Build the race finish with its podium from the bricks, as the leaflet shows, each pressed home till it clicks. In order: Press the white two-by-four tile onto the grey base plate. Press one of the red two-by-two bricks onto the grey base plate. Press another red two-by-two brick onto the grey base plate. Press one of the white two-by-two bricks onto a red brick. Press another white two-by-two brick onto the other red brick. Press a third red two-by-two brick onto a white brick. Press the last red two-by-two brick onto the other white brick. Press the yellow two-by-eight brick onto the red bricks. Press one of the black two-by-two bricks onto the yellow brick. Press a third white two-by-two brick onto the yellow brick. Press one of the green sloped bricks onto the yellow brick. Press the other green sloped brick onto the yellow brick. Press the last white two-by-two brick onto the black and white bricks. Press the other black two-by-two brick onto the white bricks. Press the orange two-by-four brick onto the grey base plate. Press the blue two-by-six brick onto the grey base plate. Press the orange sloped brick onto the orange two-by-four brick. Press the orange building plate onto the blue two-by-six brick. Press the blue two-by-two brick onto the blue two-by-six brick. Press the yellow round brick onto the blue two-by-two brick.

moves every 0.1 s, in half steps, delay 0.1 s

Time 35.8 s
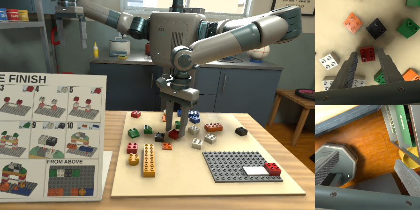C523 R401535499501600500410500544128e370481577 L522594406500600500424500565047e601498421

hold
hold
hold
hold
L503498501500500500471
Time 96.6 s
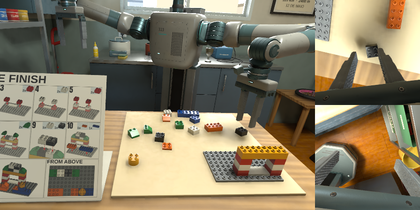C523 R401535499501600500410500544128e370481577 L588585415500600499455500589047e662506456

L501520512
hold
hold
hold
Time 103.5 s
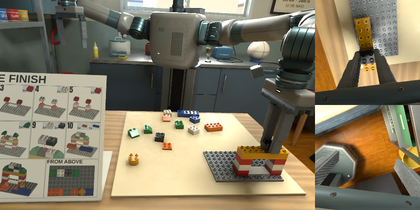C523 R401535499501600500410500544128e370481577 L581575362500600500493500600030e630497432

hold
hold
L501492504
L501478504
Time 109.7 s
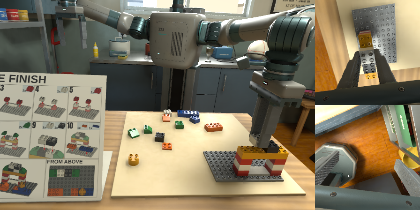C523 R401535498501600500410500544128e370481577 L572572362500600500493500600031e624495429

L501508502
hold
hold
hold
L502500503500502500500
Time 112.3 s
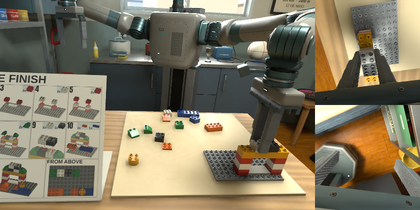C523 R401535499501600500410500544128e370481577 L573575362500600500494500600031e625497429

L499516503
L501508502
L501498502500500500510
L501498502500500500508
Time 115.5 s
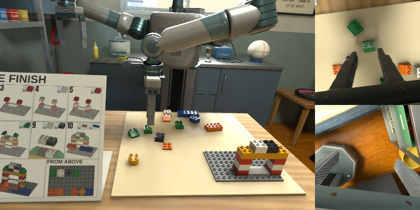C523 R400535499501600500410501544128e370481577 L499586412500600500491500600047e579493420

L498510504
hold
hold
hold
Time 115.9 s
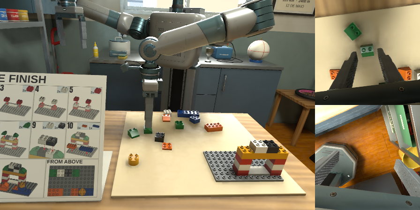C523 R401535499501600500410501544128e370481577 L497589413500600500491500600047e578494420

hold
hold
L503498501
L504498499
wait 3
L503520501
L503540501500502500500
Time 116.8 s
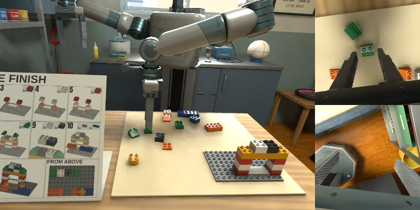C523 R401535499501600500410501544128e370481577 L498589413500600500491500600047e578494420

L504546502
L503536501
hold
hold
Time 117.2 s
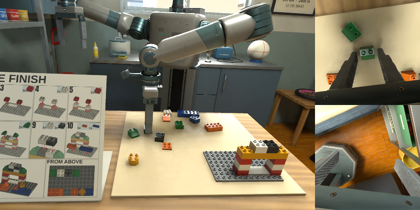C523 R401535499501600500410501544128e370481577 L498595413500600500492500600047e577498420

L501502502
hold
hold
hold
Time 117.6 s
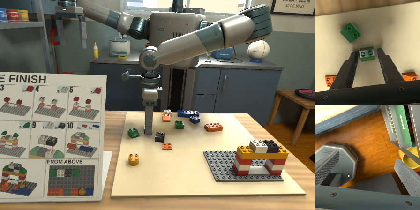C523 R401535499501600500410501544128e370481577 L498596413500600500492500600047e577499419

L503498501500500500471
hold
hold
hold
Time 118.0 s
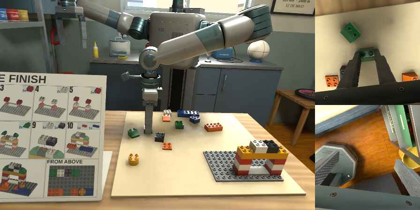C523 R401535499501600500410501544128e370481577 L498596413500600500492500600031e577499419

L503488501
L506472498
L517450493
L533434485
L554426473e558462507
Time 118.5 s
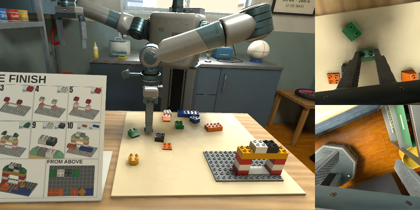C523 R400535499501600500410501544128e370481577 L498593413500600500492500600031e578497420

L579424459e574458510
L598430449500500500500
L614436440
L622444438
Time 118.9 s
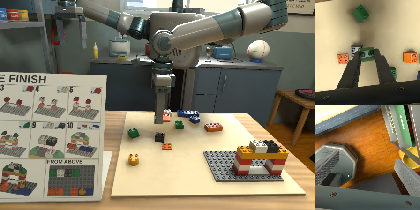C523 R401535499501600500410501544128e370481577 L509581407500600500492500600031e590490421

L627452434
L629456433
L630462432e592500525
L630468432499502498500e585502527
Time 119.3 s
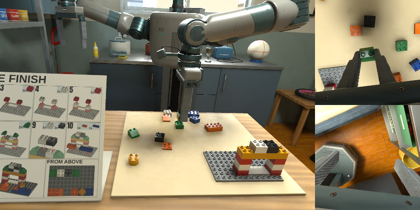C523 R401535499501600500410501544128e370481577 L529573396499600500492500600031e608489425

L630472432e578504527
L633476433e571506527
L632478431
L635482431
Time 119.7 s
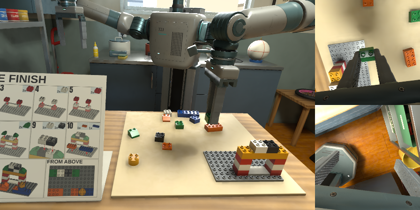C523 R401535499501600500410501544128e370481577 L549568385500600500493500600031e622489430

L632486431
L629490433500502500500
L622496438
L614500443e520508508
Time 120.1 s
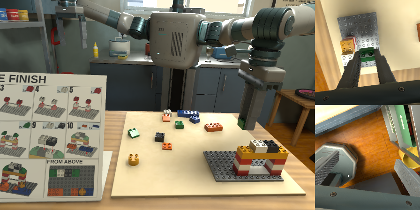C523 R401535499501600500410500544128e370481577 L571566374499600500493500600031e631492434

L599506450e513508506
L577514460
L553528474
L532536486
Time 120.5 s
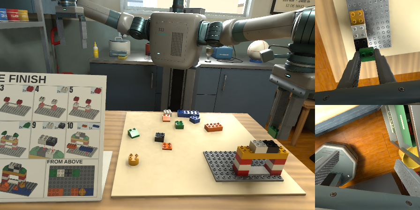C523 R401535499501600500410500544128e370481577 L587567365499600501494499600031e635494435

L516536494499500498500
L506526498
hold
hold
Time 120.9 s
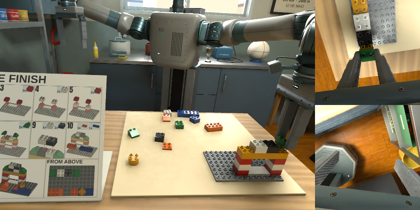C523 R401535498501600500410500544128e370481577 L591573363500600500494500600031e636496435

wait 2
L499498503
hold
L498498504
hold
L498496504
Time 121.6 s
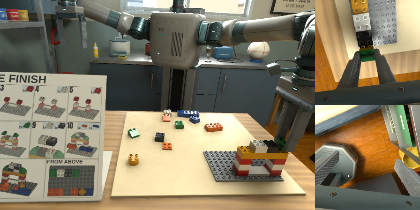C523 R401535498501600500410500544128e370481577 L591574363500600500494500600031e636497435

hold
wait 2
L496500501
L493504500
L491504501
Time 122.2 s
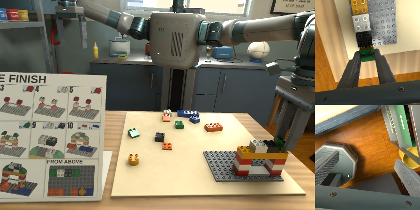C523 R401535498501600500410500544128e370481577 L591574363500600500494500600031e636497435

L492504503
L494504502
L497504499
L500508500
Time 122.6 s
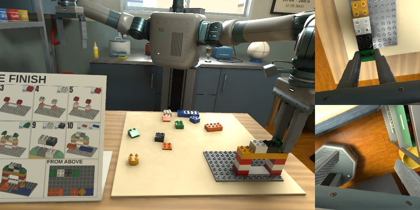C523 R401535498501600500410500544128e370481577 L589575363500600500494500600031e635497435

L501514502
L501520502
L501526502
L501526502
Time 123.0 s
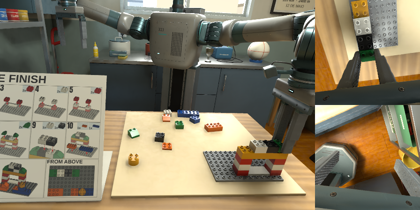C523 R401535499501600500410500544128e370481577 L589575363500600500493500600031e635497434

L501520502
L501508502
L501494502
L501492502
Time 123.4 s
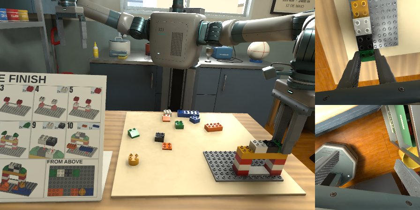C523 R401535499501600500410501544128e370481577 L589576363500600500493500600031e634498434

hold
hold
hold
hold
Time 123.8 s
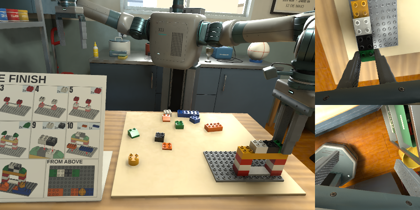C523 R401535498501600500410500544128e370481577 L589576363500600500494500600031e635498434

hold
L499496503
hold
L499494503
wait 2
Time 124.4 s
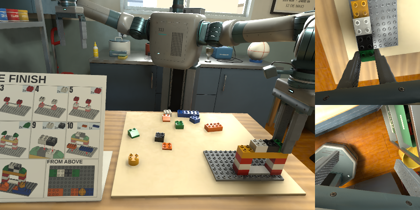C523 R401535498501600500410500544128e370481577 L589575363500600500494500600031e635497434

hold
L499508503
L499518503
L502510503
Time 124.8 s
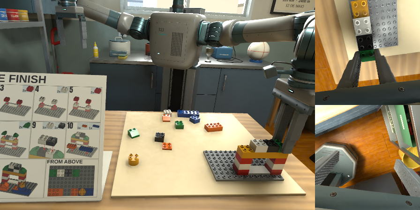C523 R401535498501600500410500544128e370481577 L589576363500600500494500600031e635497434

L501498502500500500510
L501496502500500500508
L501492502
L499474503
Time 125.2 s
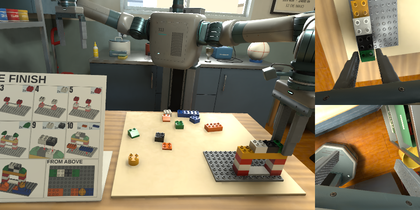C523 R401535498501600500410500544128e370481577 L589576363500600500494500600039e635498434

L496458505498498501508
L479446512500488500500
L457446522500474500500e482470495
L420460535500454500500e468466488
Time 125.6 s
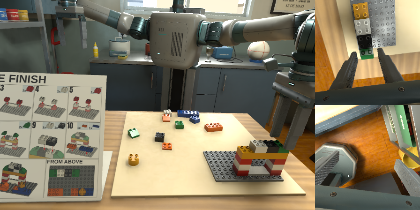C523 R401535499500600500410500544128e370481577 L588570364500600500490500600047e635496435

L390476547500436500500
L365494557500420500500
L349506565500412500500
L342514570500406500500e418478468
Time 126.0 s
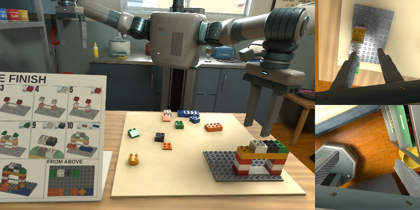C523 R401535499500600500410500544128e370481577 L570566370500600500456501590047e630491433

L340518571501404502500e408478467
L339522569501404502500e396480466
L339526569499404503500e387484468
L338530570499404503500e379486470
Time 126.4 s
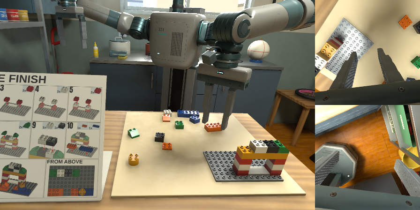C523 R401535499500600500410500544128e370481577 L544570381501600500417501555047e616487428

L340532571498404501500
L344534569500406500500
L347534566501408502500
L356536562499414503500
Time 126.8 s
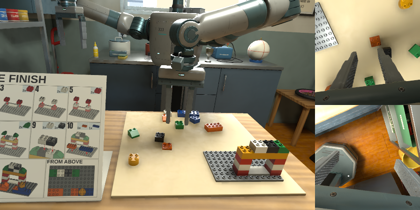C523 R401535499501600500410500544128e370481577 L518575392501600500400501505047e596485423

L369536556499422503500
L386534550498430501500e386506502
L400532545499440503500e394510504
L417532538500450500500e411510507
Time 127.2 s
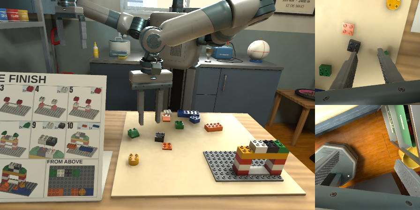C523 R401535499501600500410500544128e370481577 L497581400501600500407501463047e576485422

L433530530501458502500
L454530521498470501500
L472528512499482503500
L488520508
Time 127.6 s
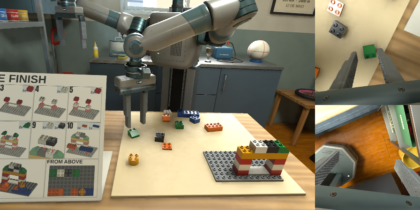C523 R400535499501600500410501544128e370481577 L485587405501600500418500442047e562487423

hold
L501502502500498500500
hold
hold
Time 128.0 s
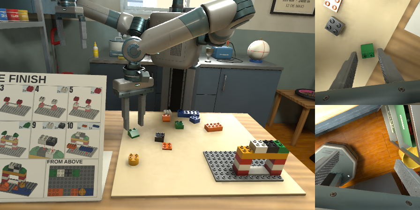C523 R401535499501600500410500544128e370481577 L485589405500600500419500441047e562488423

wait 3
L504500499
hold
L504500499
hold
hold
L503520501
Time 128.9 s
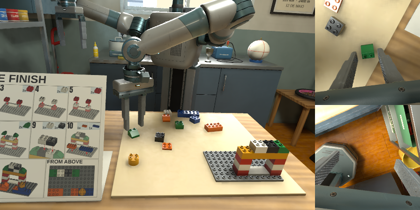C523 R401535499501600500410501544128e370481577 L485589405500600500419501441047e562488423

L501540502
L501546502
L501536502
hold
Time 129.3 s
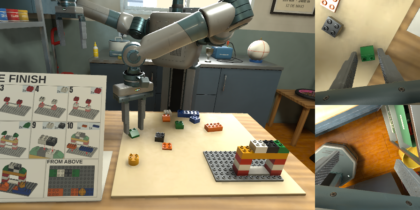C523 R401535499501600500410501544128e370481577 L485594405500600500419501441047e561491422

hold
hold
L503500501
L503500501
hold
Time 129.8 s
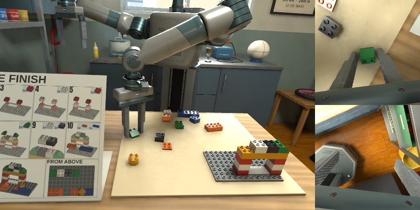C523 R401535499501600500410501544128e370481577 L485596405500600500419501441047e560493422

L503498501500500500471
hold
hold
hold
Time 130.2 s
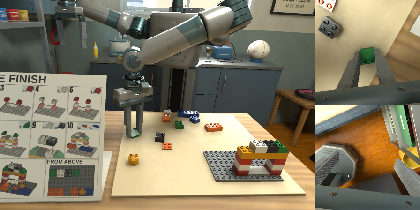C523 R401535499501600500410501544128e370481577 L485596405501600500419501441030e560493422

L506490501498504501500
L512476497498510501500
L529460486500522500500
L550450474500536500500
L576444459500554500500
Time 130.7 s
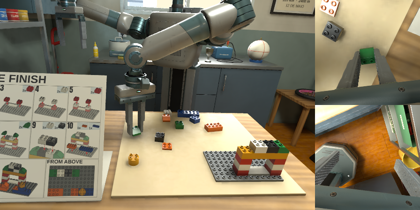C523 R400535499501600500410501544128e370481577 L487592404500600500415500447030e562491422

L598444449501572502500
L615442438502586499500
L627442432502596499500
L635444429500602500500e610498503
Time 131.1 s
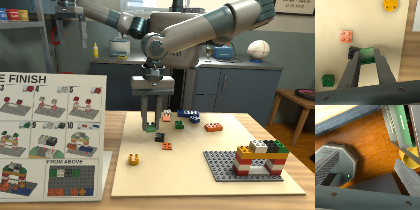C523 R401535499501600500410501544128e370481577 L502583395500600500401500484030e577489421

L639448426500604500500e609498509
L640450425500606500500
L639452424500606500500
L637458425500606500500
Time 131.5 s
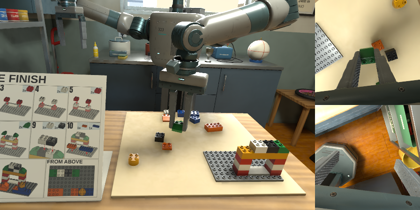C523 R401535499501600500410501544128e370481577 L524575383500600500409500541030e596488422

L639462426499606498500
L635466429499602498500
L627470434499598498500e551510512
L614478440499588498500
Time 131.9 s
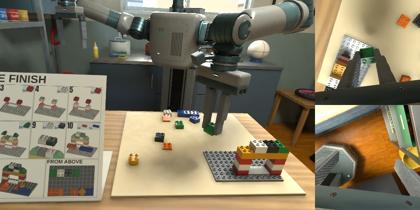C523 R401535499501600500410501544128e370481577 L546569371499600500446500584030e610490425

L601486447499578498500
L580500458499562498500
L556520472500544500500
L532532483500526500500
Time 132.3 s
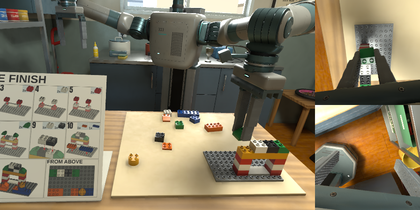C523 R401535499501600500410500544128e370481577 L563568362500600500488500599030e618493427

L516534492
L506526498
hold
hold
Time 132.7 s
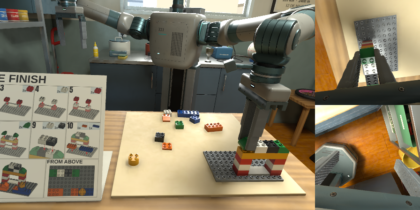C523 R401535498501600500410500544128e370481577 L564573361500600500493500600030e618495427

hold
hold
L501498502
hold
L499498503
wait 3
L502500503
hold
hold
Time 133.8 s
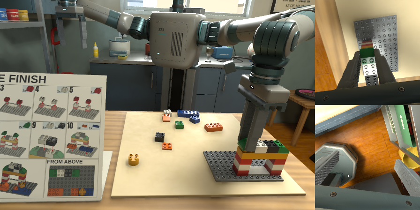C523 R401535499501600500410500544128e370481577 L564573361500600500493500600030e618496427

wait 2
L501498502
L504500502
L504502502
L505504504
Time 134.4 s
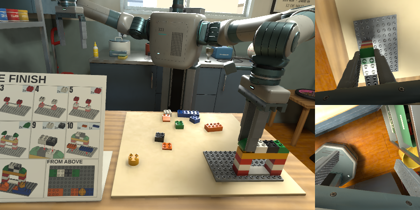C523 R401535499501600500410500544128e370481577 L565574361500600500493500600030e619496427

L504504502
L503506501
L503510501
L501514502
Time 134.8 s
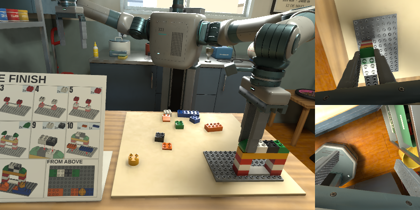C523 R401535499501600500410500544128e370481577 L565575361500600500493500600030e619496427

L501522502
L501528502
L501526502
L501520502
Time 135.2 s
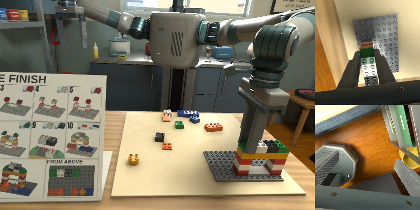C523 R401535499501600500410501544128e370481577 L565575361500600500493500600030e619497427

L503508501
L503496501
L503492501
hold
